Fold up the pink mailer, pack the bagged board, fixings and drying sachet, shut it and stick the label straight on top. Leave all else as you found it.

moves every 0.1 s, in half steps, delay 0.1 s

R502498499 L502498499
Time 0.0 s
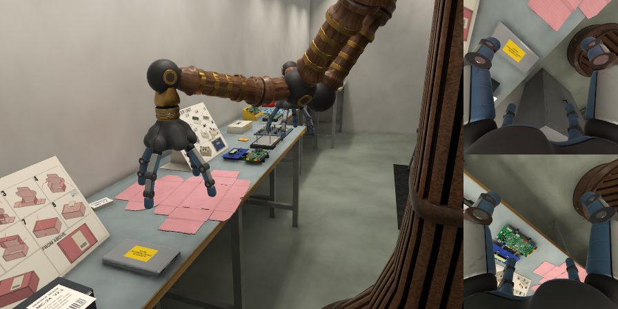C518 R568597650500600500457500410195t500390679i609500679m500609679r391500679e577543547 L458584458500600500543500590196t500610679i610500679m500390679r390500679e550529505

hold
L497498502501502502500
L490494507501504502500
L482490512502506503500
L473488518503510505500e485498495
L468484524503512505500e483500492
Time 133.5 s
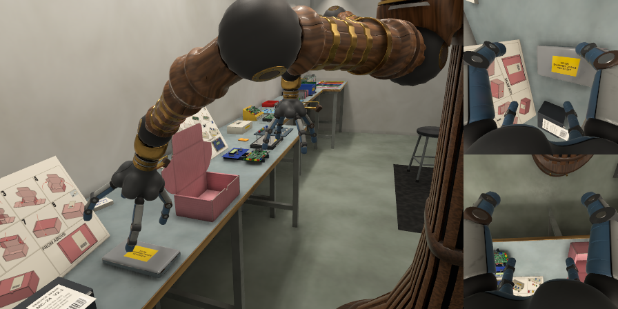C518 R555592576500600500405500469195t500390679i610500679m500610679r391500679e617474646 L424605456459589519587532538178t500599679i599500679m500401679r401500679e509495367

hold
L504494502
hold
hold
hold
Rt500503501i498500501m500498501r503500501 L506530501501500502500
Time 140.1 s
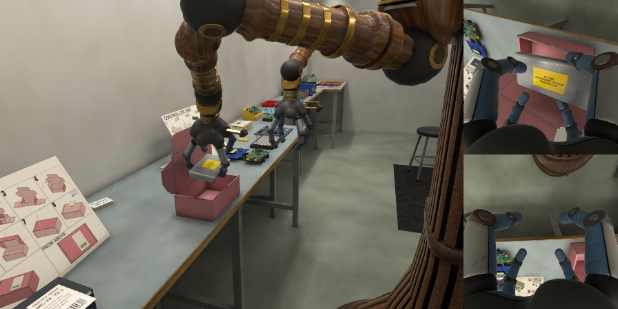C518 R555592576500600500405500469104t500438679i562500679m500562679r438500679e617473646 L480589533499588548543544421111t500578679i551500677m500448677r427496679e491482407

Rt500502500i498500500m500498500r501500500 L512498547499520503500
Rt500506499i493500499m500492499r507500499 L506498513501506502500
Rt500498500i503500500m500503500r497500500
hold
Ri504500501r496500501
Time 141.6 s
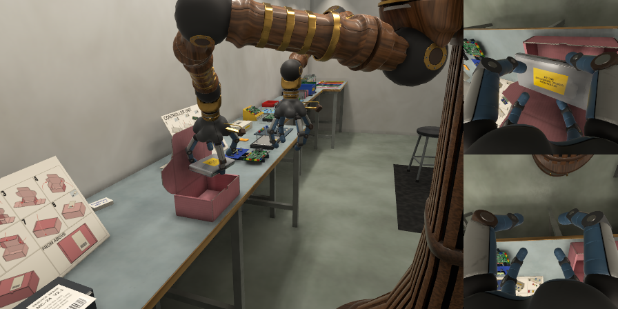C518 R555592576500600500405500469100t500440678i560500679m500560679r440500679e617474645 L480594542499593538533536413110t500577679i551500677m500448677r426496679e488481425

L497530514469492511500e500482608
L496530512469492511500e502494604
L497534509468494509500e505506605
L495536511471494507500
L497542509481496503500
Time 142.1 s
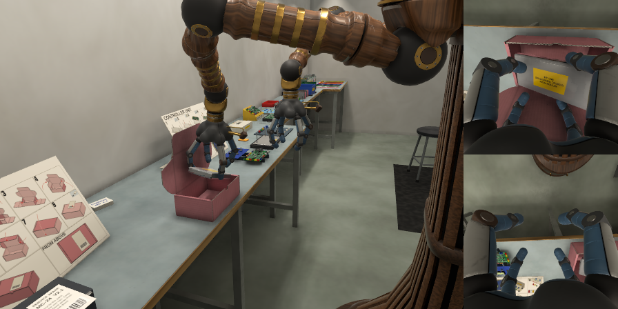C518 R555592576500600500405500469100t500440678i560500679m500560679r440500679e617474646 L479604545489599509537512408110t500577679i551500677m500448677r426496679e489480452

L496546505489498498500
L495544503493500493500e497546531
L494540502494500492500
L496530501498500494500
L499520503499500496500
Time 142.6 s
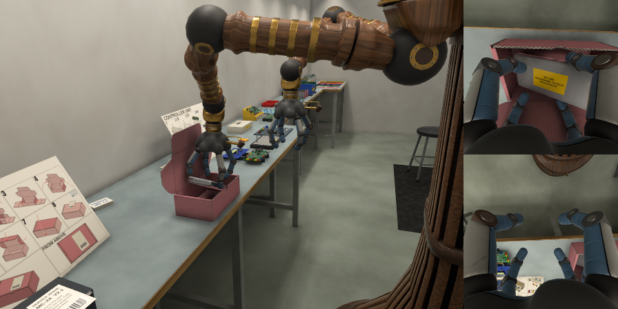C518 R555592576500600500405500469100t500440678i560500679m500560679r440500679e617473646 L477616546494600499539501408110t500577679i551500677m500448677r426496679e488491459

L498508501
L502502499
L501498497
hold
hold
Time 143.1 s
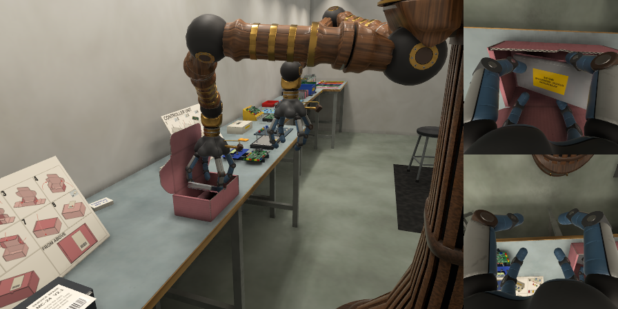C518 R555592576500600500405500469100t500440678i560500679m500560679r440500679e617473646 L477618547495600498539500408110t500577679i551500677m500448677r426496679e487493459

hold
hold
L501496497
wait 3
Lt500494500r508504500
Lt500499500r500500501
Lt500501500i501500500m500499500r499500500
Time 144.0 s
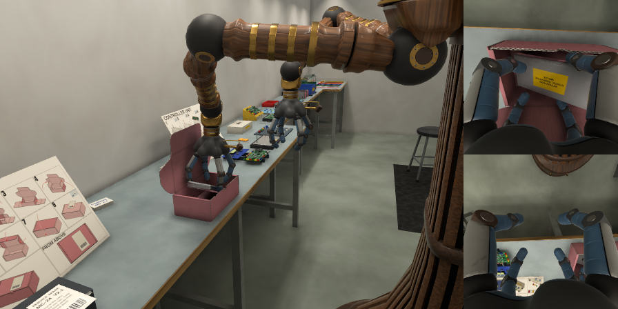C518 R555592576500600500405500469100t500440678i560500679m500560679r440500679e617474646 L477618547495600498539501408110t500577679i551500677m500448677r426495679e487492459

Lt500502500i502500500m500498500r499502500
Lt500503500i503500500m500497500r499502499
Lt500503500i504500500m500496500r498502500
Lt500508500i515500501m500486501r492503500
Lt500510500i522500502m500479502r490505500
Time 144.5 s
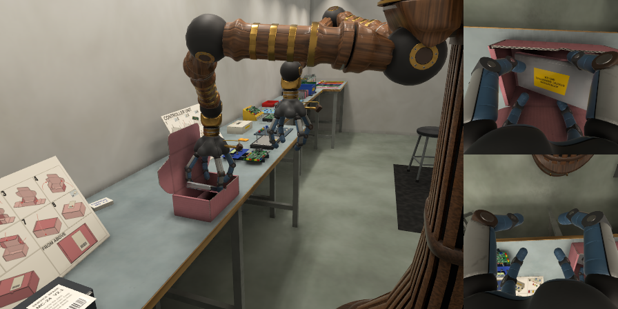C518 R555592576500600500405500469100t500440678i560500679m500560679r440500679e617474646 L477618547495600499539501408118t500582679i555500677m500444677r422495679e487492459

Lt500510500i523500502m500477502r490505499
Lr492504499
Lt500506499i508500500m500489500
L501498497499500498500m499492499
Lt500513498i508500500m499486499r491499499
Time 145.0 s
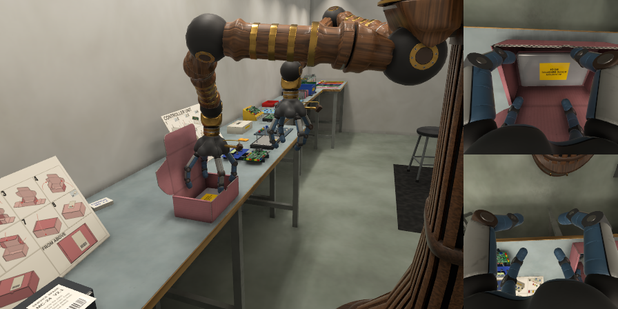C518 R555592576500600500405500469100t500440678i560500679m500560679r440500679e617473646 L477618547495600499539501408147t500589679i579500679m501422679r412503679e487493459

Lt500518498i512500500m499479498r485498499
Lt500521497i512500500m499479498r484497498
Li510500500m500482498r486497498
Li508499499m501483497r485496497
Li508499499m502483497r484495497
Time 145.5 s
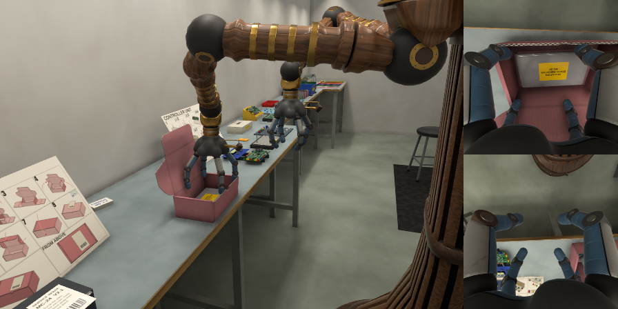C518 R555592576500600500405500469100t500440678i560500679m500560679r440500679e617474646 L476618547496600498539500408166t500597679i590501680m498411680r408504680e487493459

Lm503483496r483494496
Lt500502498i504499499m503488497r491495497
Lt500497500i499499500m502498500r497496499
Lt500490501i490500501m502509501r506497501
L502500499t500485501i481501501m501518501r515498501
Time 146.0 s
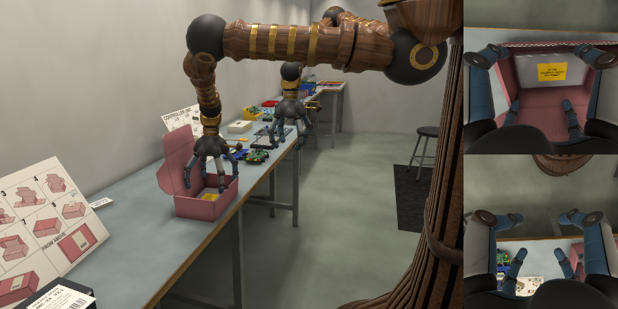C518 R555592576500600500405500469100t500440678i560500679m500560679r440500679e617474646 L477618547496600498539499408166t500594679i591499679m499409679r408502680e488493459

L503486498t500486501i482501501m501518501r516498501
L507462496t500494500i493500500m500507500r510499500e502478496
L515440490t500510499i516500499m500484499r488500498e504460488
L528434484e505454482
L521456488m500485498e502476489
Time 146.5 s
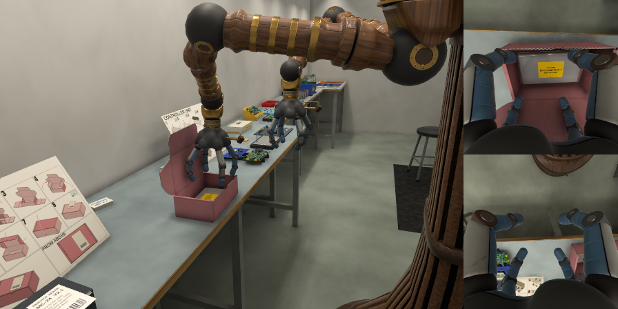C518 R555592577500600500405500469100t500440678i560500679m500560679r440500679e617474646 L479609546495600498539500408149t500586680i582500680m500417681r416500680e488487457

L507484496t500504500i506500499
hold
L499500498500500500500t500501500
L502496496
L517474482
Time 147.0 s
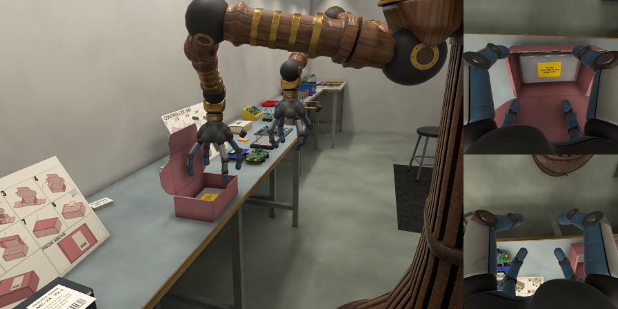C518 R555592577500600500405500469100t500440678i560500679m500560679r440500679e617474646 L481605545496600498539500408166t500593679i592500679m500408679r408500679e488482455

L536444460500502500500
L545428444501504497500e501464437
L545430434e500476423
L544434433501502497500e498494413
L541434432501504497500e501494415
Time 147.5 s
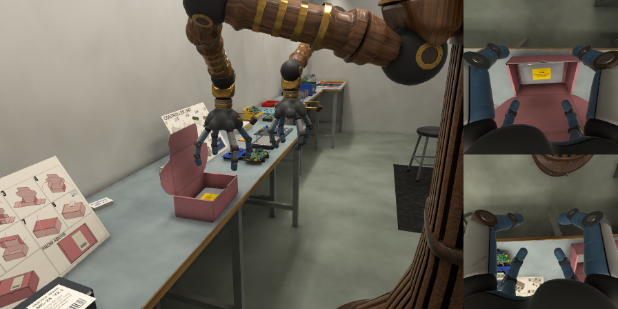C518 R556592576500600500405500469100t500440678i560500679m500560679r440500679e617474646 L490590532496600499537501407166t500593679i592500679m500408679r408500679e489473442

L541436432499504496500e504500416
L544434433e508498418
L547434433499504496500e508512418
L544434433e511510419
L544436433498502497500e515502425
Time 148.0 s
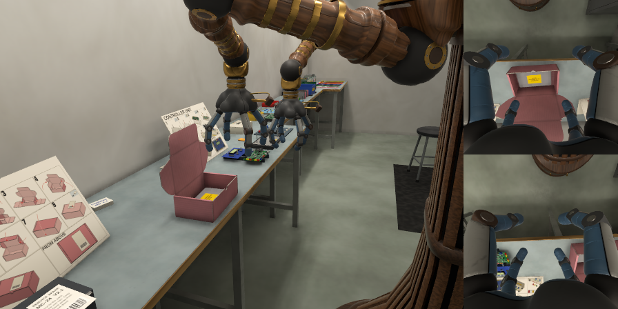C518 R555592576500600500405500469100t500440678i560500679m500560679r440500679e617474646 L503570513498600500534501406166t500593679i592500679m500408679r408500679e493472412

L544434433498504497500e515512425
L544434433499504496500e522504428
L542436434
L532454455499502498500
L516480480
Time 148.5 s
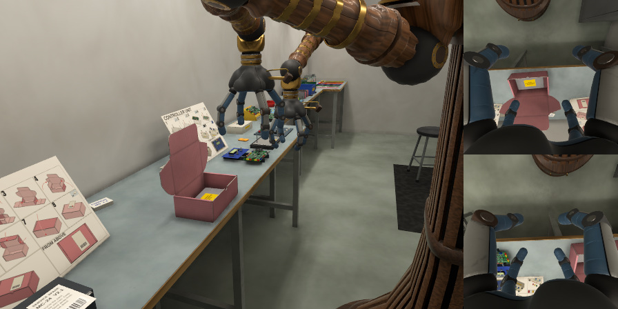C518 R555592576500600500405500469100t500440678i560500679m500560679r440500679e617474646 L514554496499600501531501405166t500593679i592500679m500408679r408500679e500469393

L503496498
hold
hold
hold
hold
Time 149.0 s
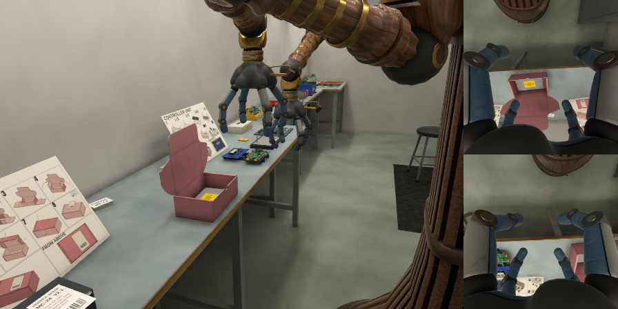C518 R555592576500600500405500469100t500440678i560500679m500560679r440500679e617474646 L514553496500600500531500405166t500593679i592500679m500408679r408500679e500469393

L506498498
hold
hold
hold
R502492499 L502492499
R502476499e500482500 L502478499e498484501
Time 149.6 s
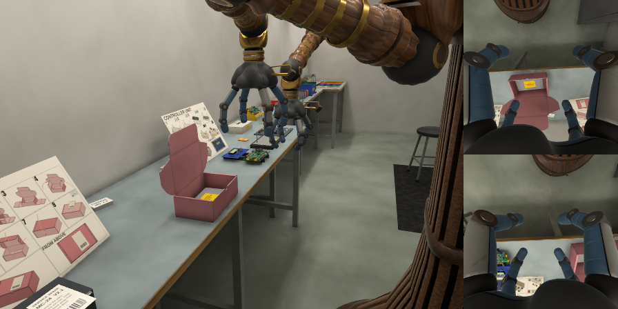C518 R555592576500600500405500469100t500440678i560500679m500560679r440500679e617473646 L515553496500600500531500405166t500593679i592500679m500408679r408500679e500469393

R503462498e498468501 L502464499e498468504
R503458498e496462501 L503458498e498460504
R503466501e496468501 L504464499e495466503
R501478502e496480501 L502478499e497480502
R502494499
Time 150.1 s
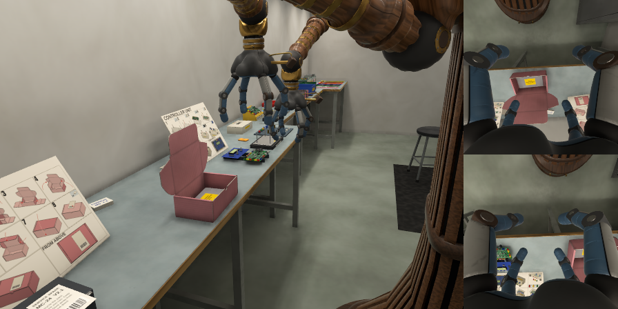C518 R555583576500600500405500469100t500440678i560500679m500560679r440500679e617464646 L515544496500600500531500405166t500593679i592500679m500408679r408500679e500459393

hold
R502498499
hold
hold
B502499500
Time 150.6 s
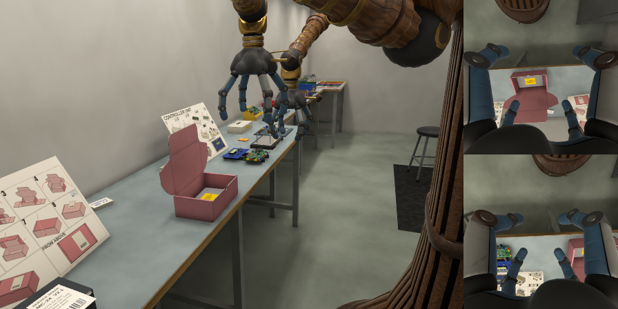C518 R555583576500600500405500469100t500440678i560500679m500560679r440500679e617464646 L515544496500600500531500405166t500593679i592500679m500408679r408500679e500459393

L503498501 B507496500
B514492500
B522488500
B530484500
B535481501
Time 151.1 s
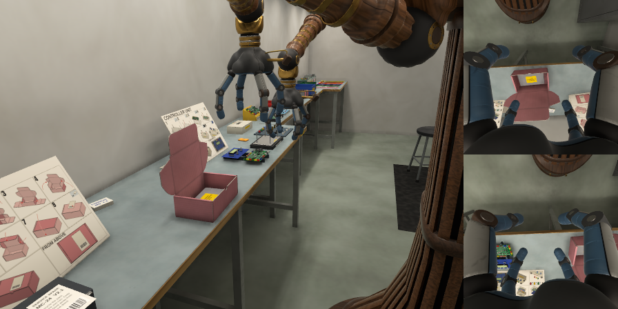C518 R551582583499600501405500469100t500440678i560500679m500560679r440500679e611464654 L510544502500600500531500405166t500593679i592500679m500408679r408500679e494460402

B539479501
B542478500
B544476500
L503498498 B545476501
B544476501
